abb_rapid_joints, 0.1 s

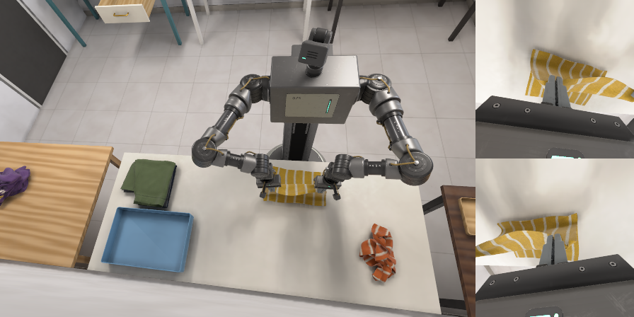R joints 95 30 -109 125 -64 -10 -2, 429 -152 980, 6 18 -98, 6 -98 -17, 2. L joints 95 18 -109 123 -64 -12 16, 420 81 980, 8 -17 -98, 6 -98 18, 2. Torso joints 826. Base. Camera 859 -123 2270, -41 -16 -90, -11 99 -12
T_ROB_R: MoveAbsJ [94.7,30.2,-109.3,124.5,-63.6,-10.0,-2.0], vmax, fine, tool0;
T_ROB_R: g_MoveTo 2.2;
T_ROB_L: MoveAbsJ [95.0,17.8,-109.2,122.5,-63.8,-12.1,15.5], vmax, fine, tool0;
T_ROB_L: g_MoveTo 2.0;
Set_torso [826.1];
Set_base [0.0,0.0,0.0];

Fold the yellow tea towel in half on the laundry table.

T_ROB_R: MoveAbsJ [97.3,30.4,-107.9,121.2,-64.3,-5.5,-6.0], vmax, fine, tool0;
T_ROB_R: g_MoveTo 0.0;
T_ROB_L: MoveAbsJ [98.4,17.8,-108.8,121.2,-63.6,-8.8,16.2], vmax, fine, tool0;
T_ROB_L: g_MoveTo 0.0;
Set_torso [827.6];
Set_base [0.2,0.0,0.0];
